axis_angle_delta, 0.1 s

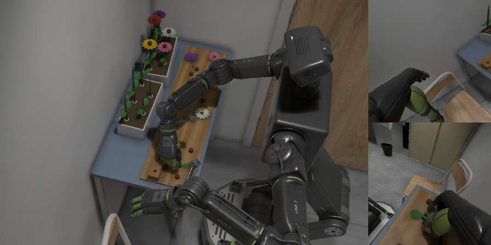R 394 99 793, -33 -1 -94, -2 100 -1, 17, tips 15 24 124, 15 69 126, 7 43 74, -10 40 66, -21 39 59. L 382 448 1071, 0 0 -100, -100 0 0, 96, tips 15 12 123, 21 -106 124, 4 -106 125, -13 -107 122, -28 -104 102. Base. Camera 221 992 2254, 11 -60 -80, -97 -25 5

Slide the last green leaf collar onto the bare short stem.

right position: -0.3 0.1 -0.8; rotation: 0.65 -0.72 0.25 0.1; gripper: 1.0; thumb: 0.0 0.4 0.0; index: 0.0 -0.6 0.0; middle: 0.0 0.0 0.0; ring: 0.0 0.0 0.0; little: 0.0 0.0 0.0
left position: 0.0 0.0 0.0
base: 0.0 0.0 0.0
